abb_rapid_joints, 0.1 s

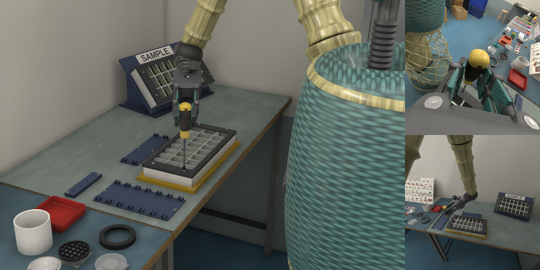R joints 155 22 -25 123 35 -72 22, 492 -320 215, -16 84 -53, 98 20 2, 32. Torso joints 594. Base. Camera 185 1009 790, 17 -89 -42, -98 -20 2
MoveAbsJ [154.5,22.1,-25.3,123.0,35.4,-72.1,22.0], vmax, fine, tool0;
g_MoveTo 32.0;
Set_torso [593.5];
Set_base [0.0,0.0,0.0];

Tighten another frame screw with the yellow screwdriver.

MoveAbsJ [154.5,21.4,-24.6,120.3,31.1,-76.6,22.1], vmax, fine, tool0;
g_MoveTo 0.3;
Set_base [0.1,0.0,0.0];
